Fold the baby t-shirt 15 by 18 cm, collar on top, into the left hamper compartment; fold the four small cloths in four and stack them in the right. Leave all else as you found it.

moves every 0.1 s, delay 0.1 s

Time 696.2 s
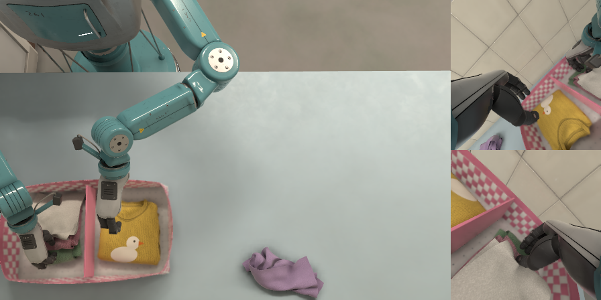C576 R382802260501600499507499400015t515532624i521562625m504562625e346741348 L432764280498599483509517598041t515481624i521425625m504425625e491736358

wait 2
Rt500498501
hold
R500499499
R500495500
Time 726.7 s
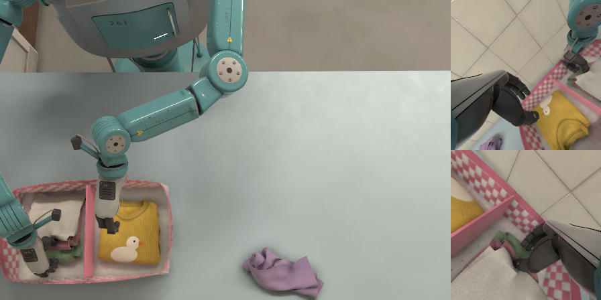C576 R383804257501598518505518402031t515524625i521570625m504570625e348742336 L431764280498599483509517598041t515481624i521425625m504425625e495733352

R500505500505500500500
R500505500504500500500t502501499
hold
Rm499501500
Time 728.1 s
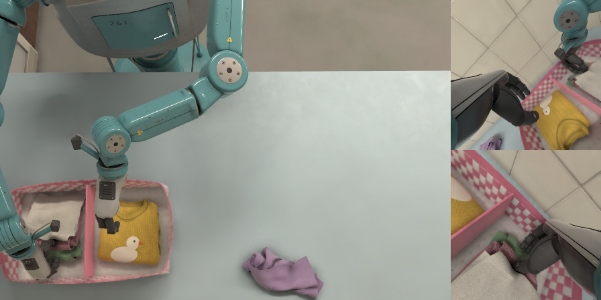C576 R383805256501596529505529404028t514520625i521563626m504562625e356741333 L431764280498599483509517598041t515481624i521425625m504425625e495733352

R500504498501500500500t501503500i500499500m500499500
Rt501512498i500495499m500498500
Rt502522494i499488496m501494498
Rt501502500i500501501m500500501
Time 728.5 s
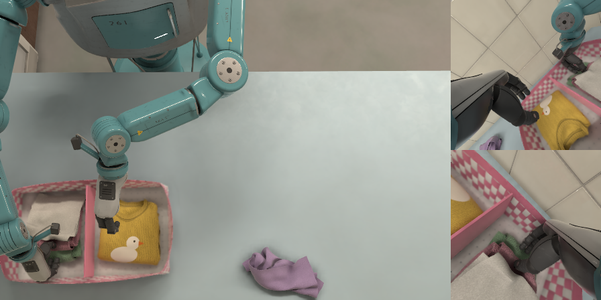C576 R383805255501595530505530405021t514524624i521559625m504561624e359741332 L431764280498599483509517598041t515481624i521425625m504425625e495733352

Rt501507499i500498500m500499500
R500502500t500494502i500506502m500503502
Rt500501501
Rt501505499i500496499m500499500
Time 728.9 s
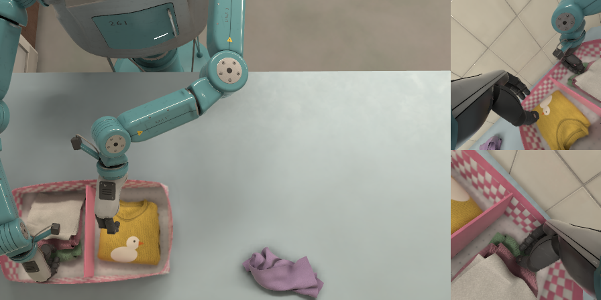C576 R383805255501595530505530405012t515531623i521558625m504559624e359741332 L431764280498599483509517598041t515481624i521425625m504425625e495733352

Rt500500501i500502500m500502501
Rt500500501
hold
Ri500503501m500503501
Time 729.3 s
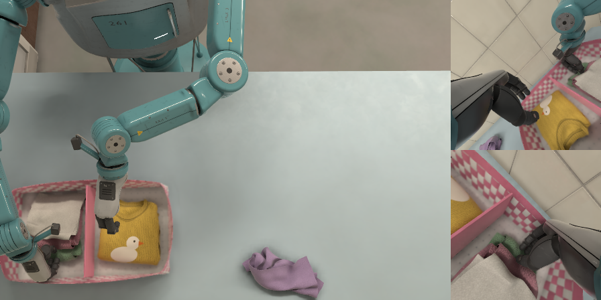C576 R383805255501595530505530405011t515533624i521560625m504559625e359741332 L431764280498599484509517598041t515481624i521425625m504425625e495733352

Ri500501501
Rt500496501i500502500m499506501
R500499501t500493501i500504500m499509501
R500497501499500500500t500493501i500505500m499509501
R499493501498500500500t500494500i500503500m500507501
R499489501498500500500t500496500
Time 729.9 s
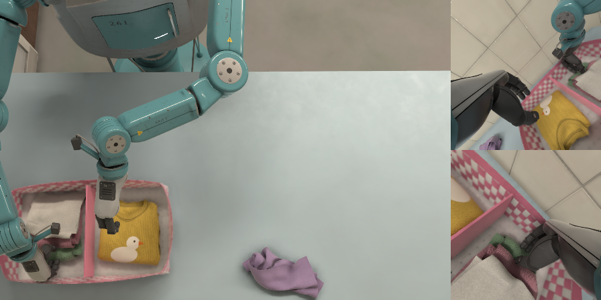C576 R383804255500596529505529404023t515528625i521566626m504567626e357740332 L431764280498599484509517598041t515481624i521425625m504425625e495733352

R500485501498500500500
R500483502497500500500t500501500m500498500
R500484502497500500500t500502500m500496500
R500487502m500496499
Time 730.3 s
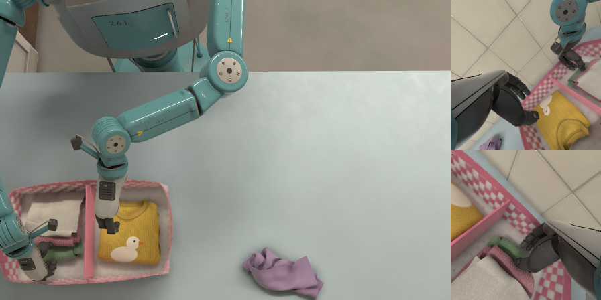C576 R383799256500597526505526404027t515526625i521566625m504569626e353739333 L431764280498599484509517598041t515481624i521425625m504425625e495733352

R500492501
hold
hold
hold
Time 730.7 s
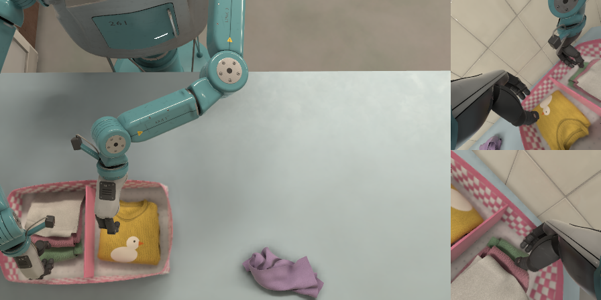C576 R383795256500597525504525403023t515528625i521566625m504566625e351738334 L431764280498599484509517598041t515481624i521425625m504425625e495733352

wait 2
R501499501499500500500t500496499i500505500m500505500
R501498501t500490499i500510500m500510500
R501497502t500485500i500515500m500515500
R501495503t500482500i500517500m500517500
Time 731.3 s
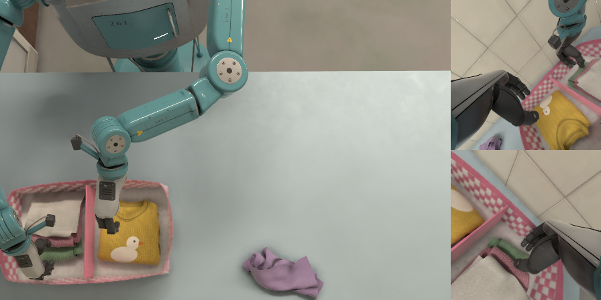C576 R383794257500597524504524403041t515519624i521575626m504575625e350737334 L431764280498599484509517598041t515481624i521425625m504425625e495733352

R501495503t500482500i500517500m500518500
R500495503t500482500i500517500m500518500e495495501
R501496503t500484500i500515500m500515500
R502497503500500499500
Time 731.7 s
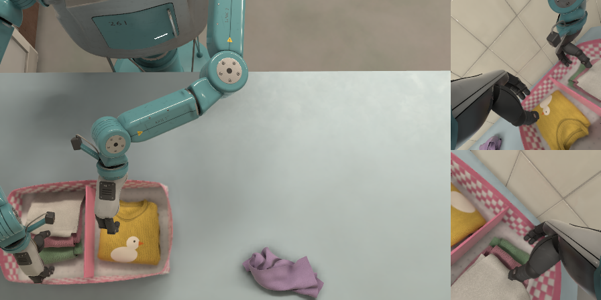C576 R384792258500597524504524403086t515496625i521598626m504597625e348736335 L431764280498599484509517598041t515481624i521425625m504425625e495733352

R501499504
R500500504
R500501504
R502502504
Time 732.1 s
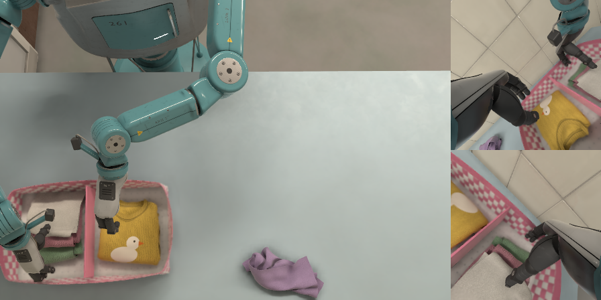C576 R384792259501597524505524403094t515492624i521602626m504601625e347736335 L431764280498599484509517598041t515481624i521425625m504425625e495733352

R501502504
R501502505501500500500
R500503505
R500503505
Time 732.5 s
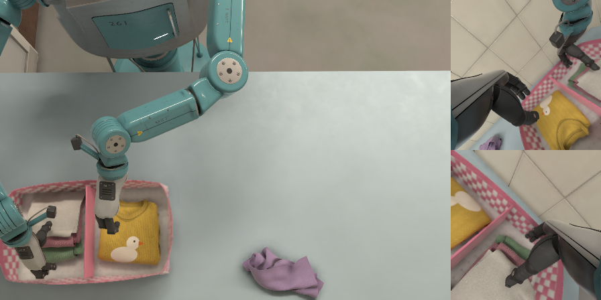C576 R384793262501597524505524403094t515492624i521602626m504601625e345737336 L431764280498599484509517598041t515481624i521425625m504425625e495733352

R501503505
R501503505
R501503504501500500500
R500503503
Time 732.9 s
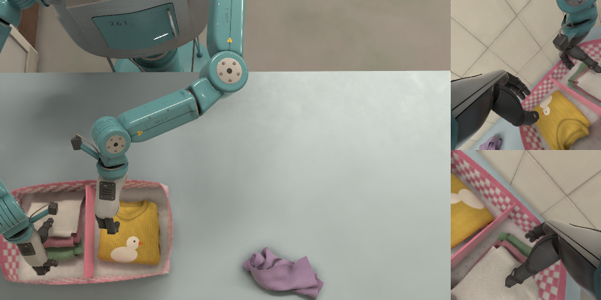C576 R385794264501597525505525403094t515492624i521602626m504601625e344737337 L431764280498599484509517598041t515481624i521425625m504425625e495733352

R500503503
R500502503
hold
R500500501
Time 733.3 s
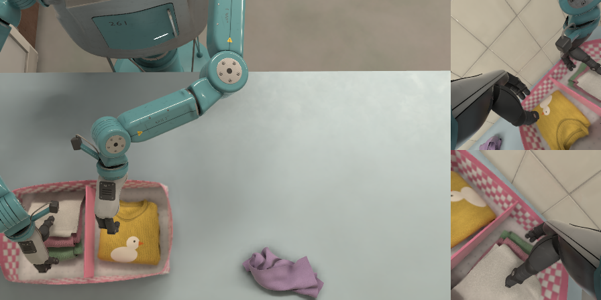C576 R385795265501597525505525403094t515492624i521602626m504601625e343738337 L431764280498599484509517598041t515481624i521425625m504425625e495733352

hold
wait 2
R500501500
hold
R500503500
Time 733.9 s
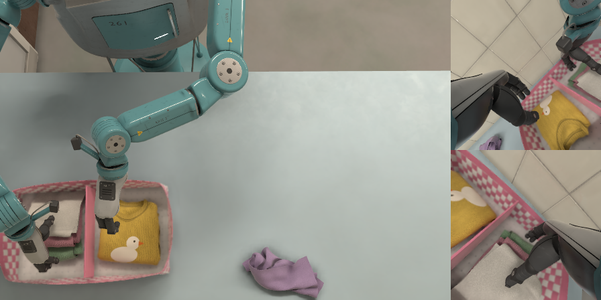C576 R385795265501597525505525403094t515492624i521602626m504601625e343738337 L431764280498599484509517598041t515481624i521425625m504425625e495733352

R500504500
R500505500
R500505500
R500506500
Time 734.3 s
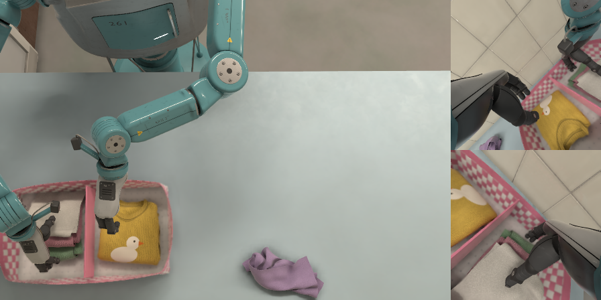C576 R385797265501597525505525403094t515492624i521602626m504601625e343738337 L431764280498599484509517598041t515481624i521425625m504425625e495733352

R500506500501499501500
R500506500
R500506500500500500500
R500506500
